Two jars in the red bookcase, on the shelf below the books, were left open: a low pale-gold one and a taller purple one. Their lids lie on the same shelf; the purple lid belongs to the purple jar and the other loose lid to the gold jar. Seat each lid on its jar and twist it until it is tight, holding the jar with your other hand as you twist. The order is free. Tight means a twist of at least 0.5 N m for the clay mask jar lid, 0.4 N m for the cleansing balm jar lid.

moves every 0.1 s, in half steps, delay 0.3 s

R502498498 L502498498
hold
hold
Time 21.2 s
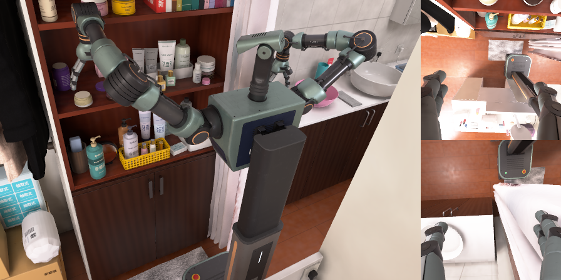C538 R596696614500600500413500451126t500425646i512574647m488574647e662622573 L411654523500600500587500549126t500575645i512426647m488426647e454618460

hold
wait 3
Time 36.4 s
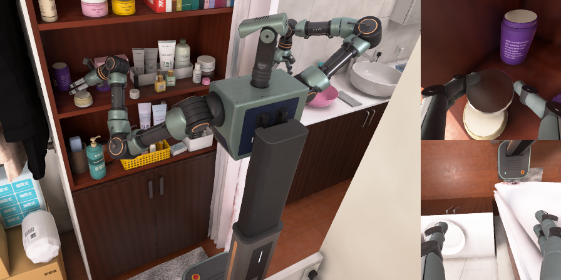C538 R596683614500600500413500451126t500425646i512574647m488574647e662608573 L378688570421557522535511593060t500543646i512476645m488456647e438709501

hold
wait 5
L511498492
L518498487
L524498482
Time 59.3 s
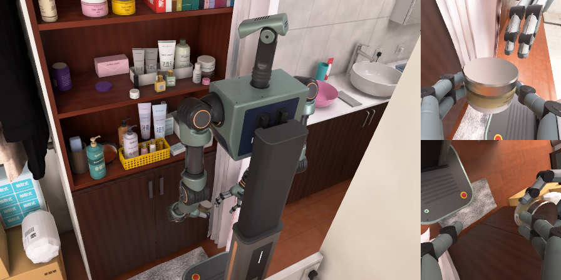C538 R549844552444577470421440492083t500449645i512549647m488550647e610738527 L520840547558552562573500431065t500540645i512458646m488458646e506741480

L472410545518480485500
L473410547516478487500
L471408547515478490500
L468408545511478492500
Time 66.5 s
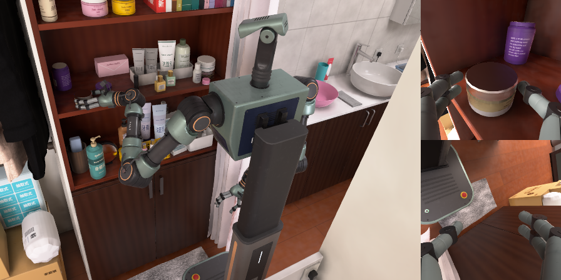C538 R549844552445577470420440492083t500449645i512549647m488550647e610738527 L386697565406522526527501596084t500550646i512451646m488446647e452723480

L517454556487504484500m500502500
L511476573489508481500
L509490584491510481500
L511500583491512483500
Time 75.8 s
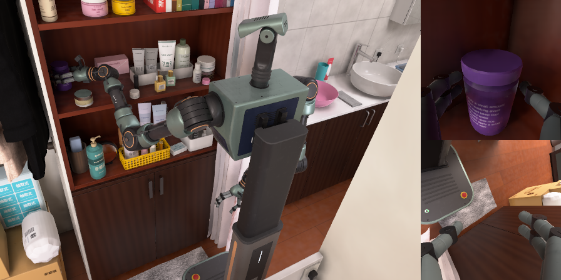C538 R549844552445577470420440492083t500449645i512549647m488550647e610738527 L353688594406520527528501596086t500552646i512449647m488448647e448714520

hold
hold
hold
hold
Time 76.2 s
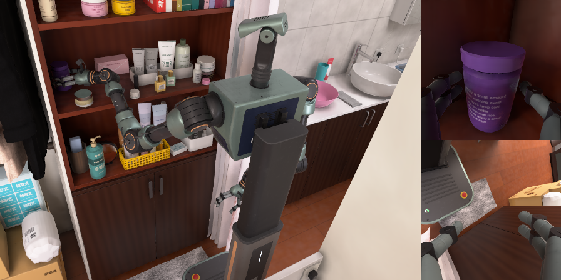C538 R549844552445577470421440492083t500449645i512549647m488550647e610738527 L353691594405518527527500596086t500552646i512449647m488448647e449715520

L504496497
hold
L504496497
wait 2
L504500499t500496500i500504500m500504500
L504502499t500492500i500508500m500508500
L504502499t500487500i500512500m500511500
Lt500491500i500512500m500511500
L502498500t500494500i500505500m500510500
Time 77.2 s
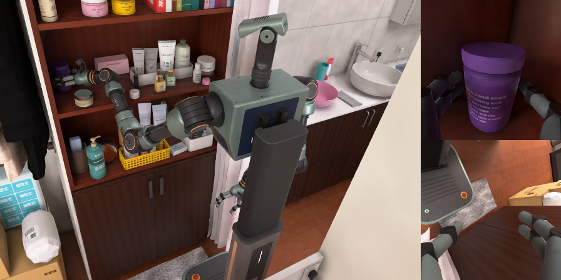C538 R549844552445577470421440492083t500449645i512549647m488550647e610738527 L353690594405518527527500596085t500551646i512450647m488449647e449715519

Lt500502500m500502500
Lt500491499i500510499m500509499
Lt500480497i500517498m500516498
Lt500476496i500519497m500518497
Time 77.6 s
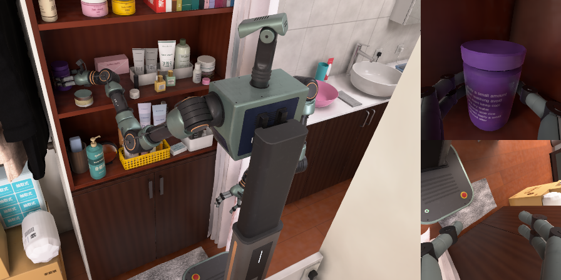C538 R549844552445577470421440492083t500449645i512549647m488550647e610738527 L353691594405518527527500596068t500543646i512459647m488458647e449715519

L504494499t500473494i500523496m500522496
L504484499
R504496501 L505470495
R516490512507500505500 L518458471500496502500
R530482522514500512500 L532452445500492502500
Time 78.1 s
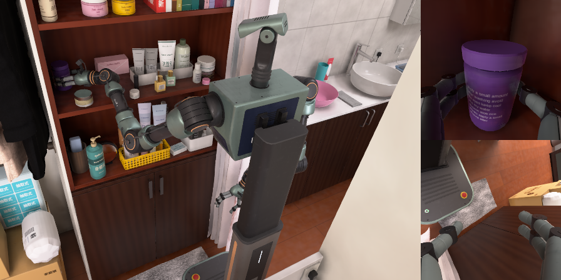C538 R549844552445577470420440492083t500449645i512549647m488550647e610738527 L353691594405518527527500596065t500543645i512461647m488460647e449715519

R541466532521496517500 L545448426500488502500
R546454538527492520500 L552440417500486502500
R540450534529490520500 L554442417500484500500
R533448529529486520500 L554444417500484500500
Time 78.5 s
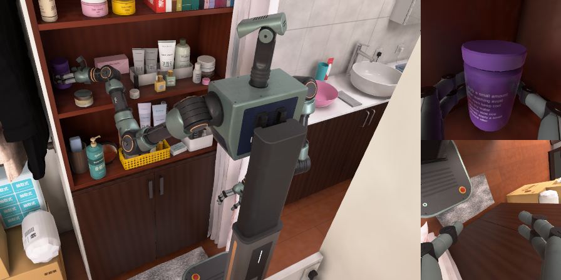C538 R553841556440576475424436487083t500449645i512549647m488550647e614737525 L357684587404518523523500597065t500543645i512461647m488460647e448715516

R523452519529482516500 L556452417500484500500
R518456509528480514500 L558460416500482500500
R514460502526478512500 L562472416500480500500
R514466496526476508500 L568490417500480500500
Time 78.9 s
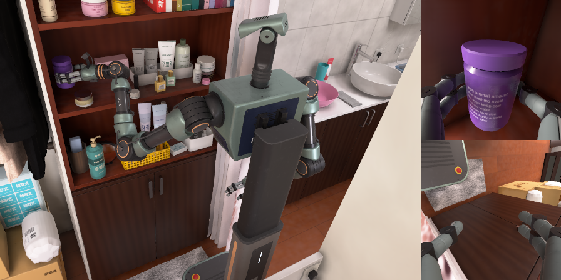C538 R560830563432572485436431466083t500449645i512549647m488550647e626734522 L368672568402518513513500599065t500543645i512461647m488460647e444715506

R509472493525474506500 L571522424500482502500
R506478489525474504500 L570550439500486502500
R506484487525472504500 L564570456500490500500
R506488485525472502500 L561584473
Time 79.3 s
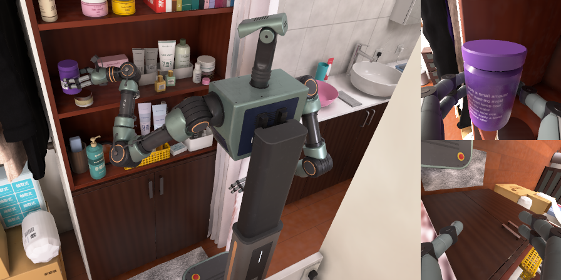C538 R563822564429569487449437442083t500449645i512549647m488550647e633730518 L382669551402518500500500600065t500543645i512461647m488460647e441713495

R508494485524472498500 L561590489500502500500
R508498485524472498500 L561588501500508500500
R507502483522470499500 L566588510500516500500
R507504481522470497500 L569582518500522500500
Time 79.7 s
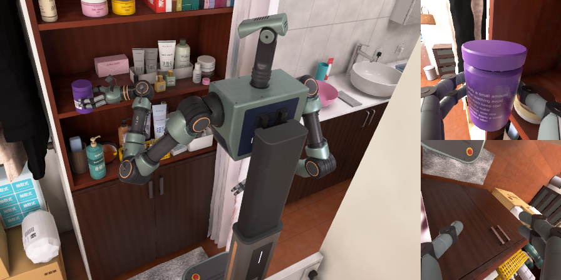C538 R564818561431571485464449422083t500449645i512549647m488550647e635728515 L395686542402517495495500600065t500543645i512461647m488460647e451722484

R507508483521470495500 L571574526500528500500
R507510483521470495500 L572568532500534500500
R505512481520468497500 L572564538500538500500
R507514481520468497500 L571554540500538500500
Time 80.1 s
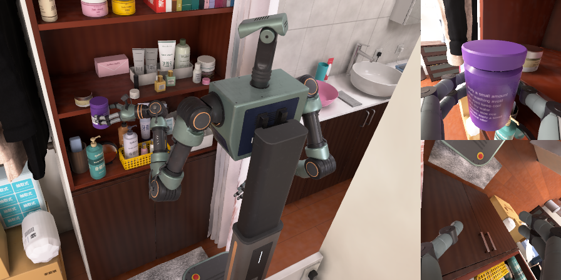C538 R565819557437575483482464408083t500449645i512549647m488550647e633727513 L408705546402517508508500600065t500543645i512461647m488460647e479737477

R509514482519468495500 L567544540502538500500
R509514482517468495500 L563538541502540500500
R507516483518468497500 L563534539500540500500
R505516481518468499500 L560528537500540500500
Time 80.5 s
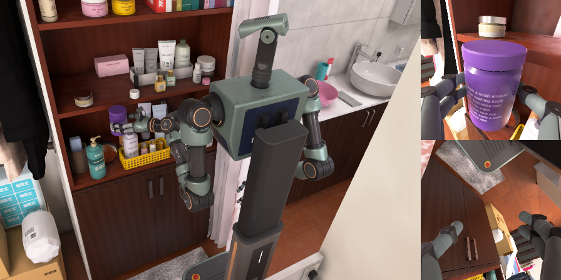C538 R566822553443580480504479402083t500449645i512549647m488550647e630727510 L424719554407518534534501594065t500543645i512461647m488460647e510738471

R507514481516468500500 L563520539500540500500
R509514480516468502500 L562514537500540500500
R509516480517466504500 L564510537502542500500
R507514483517466504500 L564508535502542500500
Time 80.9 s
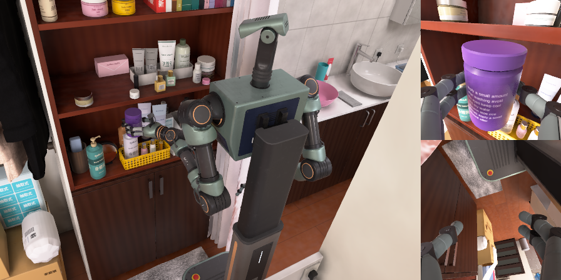C538 R568826549450584479528492404083t500449645i512549647m488550647e627727508 L438726563421518559560501580065t500543645i512461647m488460647e524733464

R508512485515468506500 L561506531500538500500
R507514483515468508500 L561506529500538500500
R509514482517468507500 L561508529500538500500
R509510482516468510500 L561512527500538500500
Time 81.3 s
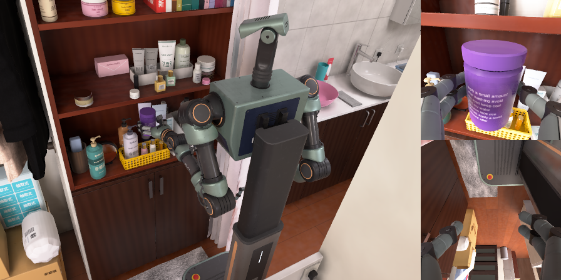C538 R570829545453585477551505414083t500449645i512549647m488550647e626726507 L452729571441518579580500560065t500543645i512461647m488460647e528730459

R510510484516468510500 L562518525500538500500
R508510487518468511500 L564526525500538500500
R508510487518468511500 L569540526500540498500
R508510489516470512500 L568552524500540498500
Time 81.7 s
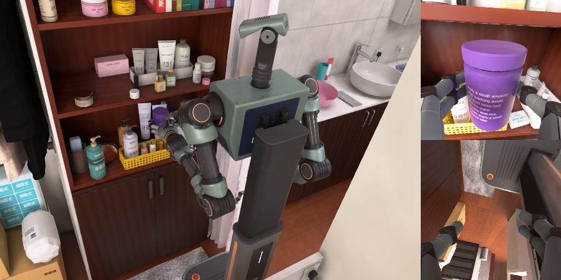C538 R572832541453585476570518431083t500449645i512549647m488550647e626726507 L465732577463518591593500537065t500543645i512461647m488460647e528728456

R509510491518470511500 L570566524500540500500
R507508493518470513500 L570574520500538500500
R507508495518470513500 L567580516500538500500
R508508497520470513500 L564586510498536500500
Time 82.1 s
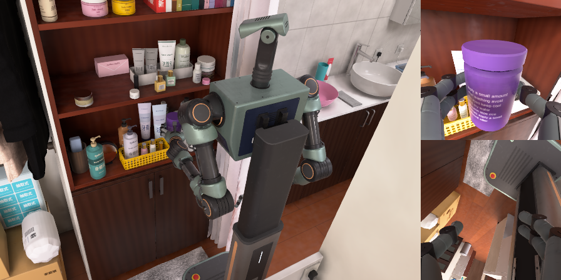C538 R573835538452584476581533452083t500449645i512549647m488550647e627726507 L480742582489519598599500511065t500543645i512461647m488460647e526729456

R508508497520470511500 L559588505496534501500
R506508499520470511500 L557590500496532501500
R502506502520472513500 L554592494494530503500
R501504504520472513500 L551590488494528503500
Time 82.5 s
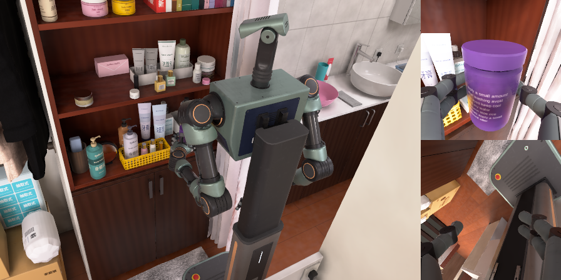C538 R575837537449583477586546477083t500449645i512549647m488550647e629726508 L494761585515520597599500485065t500543645i512461647m488460647e525731460

R499504504520470511500 L548590485492526503500
R495504509520470511500 L545590479491526505500
R492502511520472511500 L545588475491526505500
R490502512522470511500 L544592469491526507500
